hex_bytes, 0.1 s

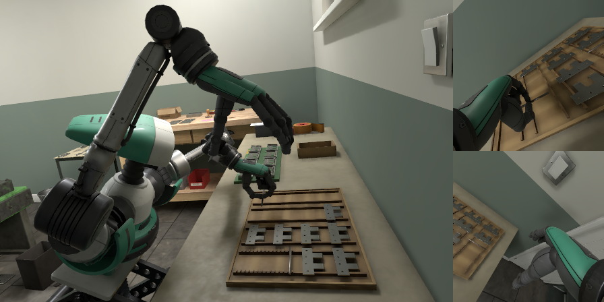R 20 130 520, -1 100 0, 99 1 -17, 96, tips 15 -12 123, 21 106 124, 4 106 125, -13 107 122, -28 104 102. L 64 397 918, 17 98 -11, -96 19 19, 0, tips 18 -38 106, 19 -53 108, 7 -44 64, -10 -43 58, -21 -41 52. Base. Camera 1304, -3 25 97, 99 13 0

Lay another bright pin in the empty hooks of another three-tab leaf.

8008008008008008000008008008008008008008008008008008008008008008006E38407E0801818807FFF800800800800800800800800800800800800800800800800800800
